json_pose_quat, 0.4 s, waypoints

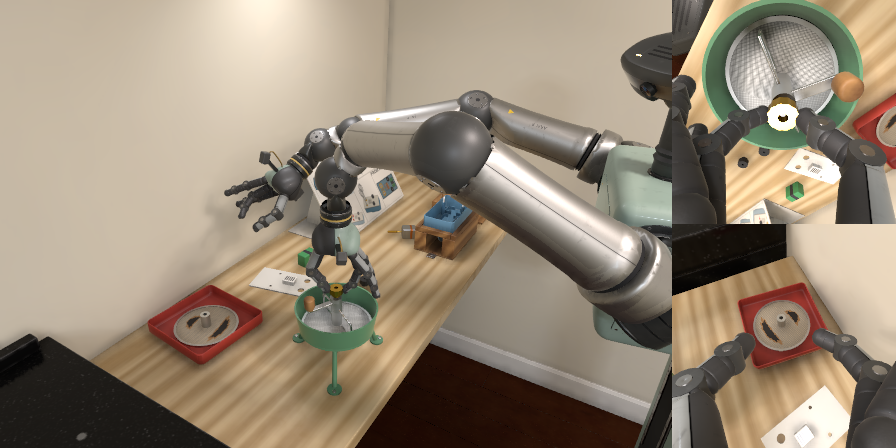R 833 46 238, 43 69 -58, 86 -51 4, 50, tips 0 -35 145, 23 102 129, 0 33 146, -23 103 129. L 587 138 179, 1 0 -100, 90 43 1, 19, tips 0 19 144, 23 -78 145, 0 -19 146, -23 -78 145. Camera 249 918 771, 35 -81 -47, -92 -39 -1
{"right": {"position": [0.833, 0.046, 0.238], "rotation": [0.213, -0.766, -0.449, -0.407], "gripper": 0.050, "thumb": [0.000, -0.035, 0.145], "index": [0.023, 0.102, 0.129], "middle": [0.000, 0.033, 0.146], "ring": [-0.023, 0.103, 0.129]}, "left": {"position": [0.587, 0.138, 0.179], "rotation": [0.002, 0.532, 0.846, 0.004], "gripper": 0.019, "thumb": [0.000, 0.019, 0.144], "index": [0.023, -0.078, 0.145], "middle": [0.000, -0.019, 0.146], "ring": [-0.023, -0.078, 0.145]}}

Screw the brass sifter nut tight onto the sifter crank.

{"right": {"position": [0.833, 0.047, 0.238], "rotation": [0.213, -0.768, -0.447, -0.406], "index": [0.023, 0.101, 0.130], "middle": [0.000, 0.032, 0.146], "ring": [-0.023, 0.102, 0.129]}, "left": {"position": [0.587, 0.141, 0.179], "rotation": [0.001, 0.843, 0.539, 0.004], "gripper": 0.005, "thumb": [0.000, -0.004, 0.134], "middle": [0.000, 0.018, 0.127]}}
